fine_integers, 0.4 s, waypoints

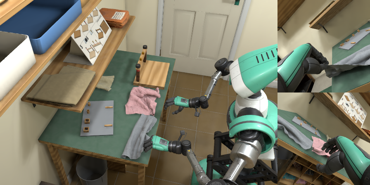R 463 -136 64, 56 2 -83, 83 1 56, 47, tips 15 16 125, 21 78 126, 4 78 125, -12 78 122, -28 80 109. L 536 199 103, 67 0 -74, -74 0 -67, 0, tips 13 -42 124, 21 -50 125, 4 -48 126, -13 -47 122, -28 -49 110. Base. Camera 360 1049 1286, 19 -71 -67, -97 -26 0
46296,-13575,6366,18772,19027,5884,4668,1505,1608,12457,2085,7763,12558,362,7789,12534,-1222,7819,12198,-2757,7979,10948,53570,19932,10305,-17900,17919,-6843,0,1271,-4236,12443,2137,-4953,12541,386,-4771,12560,-1285,-4655,12180,-2808,-4916,10956,0,0,0

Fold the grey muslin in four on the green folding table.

46297,-13568,6374,18772,19028,5885,4708,1518,1580,12459,2081,7812,12559,365,7794,12530,-1219,7837,12200,-2750,7997,10946,54450,18980,13742,-17993,17943,-6787,0,1678,-6020,11721,1989,-3920,12120,457,-4182,12249,-1284,-4725,12177,-2792,-4999,10954,-57,47,0
